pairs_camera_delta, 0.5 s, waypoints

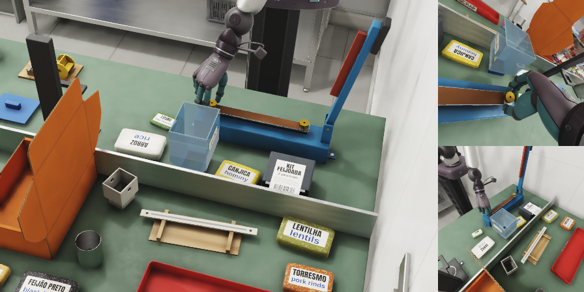R -19 -120 1715, -4 71 70, -67 51 -55, 29, tips 15 25 124, 24 69 125, 6 69 125, -10 40 65, -21 39 59. Base. Camera 2055, 4 -70 -71

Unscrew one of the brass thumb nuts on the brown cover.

position x=-1 y=+0 z=-3 rotation rx=-2.2 ry=+42.1 rz=+43.8 grip=-1 thumb thumb_x=-1 thumb_y=+0 thumb_z=+0 index index_x=+0 index_y=+0 index_z=+0 middle middle_x=+0 middle_y=+0 middle_z=+0 ring ring_x=+0 ring_y=+0 ring_z=+0 little little_x=+0 little_y=+0 little_z=+0
